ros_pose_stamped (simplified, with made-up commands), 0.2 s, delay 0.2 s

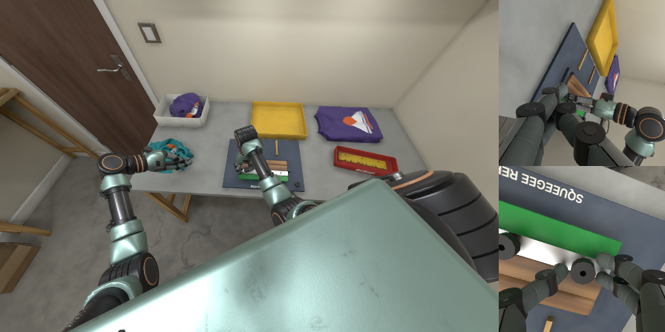R 502 -195 860, 0 0 -100, 12 99 0, 29, tips 0 -24 146, 12 23 147, -12 23 147. L 573 37 1008, 18 -85 -50, 10 -49 87, 0, tips 0 -27 140, 12 -24 157, -12 -19 154. Base. Camera 117 -29 1554, 48 -23 -85, -42 -91 0
right_pose: {position: {x: 0.5017, y: -0.1950, z: 0.8598}, orientation: {x: 0.059, y: 0.998, z: -0.001, w: 0.001}}
right_gripper: {position: 0.0294}
right_thumb: {thumb_x: 0.0000, thumb_y: -0.0237, thumb_z: 0.1457}
right_index: {index_x: 0.0115, index_y: 0.0231, index_z: 0.1467}
right_middle: {middle_x: -0.0115, middle_y: 0.0226, middle_z: 0.1466}
left_pose: {position: {x: 0.5727, y: 0.0365, z: 1.0077}, orientation: {x: 0.861, y: 0.090, z: 0.052, w: 0.498}}
left_gripper: {position: 0.0000}
left_thumb: {thumb_x: 0.0000, thumb_y: -0.0274, thumb_z: 0.1396}
left_index: {index_x: 0.0115, index_y: -0.0243, index_z: 0.1567}
left_middle: {middle_x: -0.0115, middle_y: -0.0190, middle_z: 0.1540}
base: {forward: 0.0000, left: 0.0000, turn_left: 0.000}

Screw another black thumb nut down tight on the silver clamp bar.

right_pose: {position: {x: 0.5035, y: -0.1948, z: 0.8597}, orientation: {x: -0.375, y: 0.927, z: 0.000, w: 0.000}}
right_gripper: {position: 0.0179}
right_thumb: {thumb_x: 0.0000, thumb_y: -0.0177, thumb_z: 0.1457}
right_index: {index_x: 0.0115, index_y: 0.0181, index_z: 0.1467}
right_middle: {middle_x: -0.0115, middle_y: 0.0176, middle_z: 0.1466}
left_pose: {position: {x: 0.5726, y: 0.0366, z: 1.0078}, orientation: {x: 0.861, y: 0.090, z: 0.052, w: 0.498}}
left_thumb: {thumb_x: 0.0000, thumb_y: -0.0324, thumb_z: 0.1357}
left_index: {index_x: 0.0115, index_y: -0.0177, index_z: 0.1547}
left_middle: {middle_x: -0.0115, middle_y: -0.0139, middle_z: 0.1538}
base: {forward: 0.0000, left: -0.0002, turn_left: 0.000}
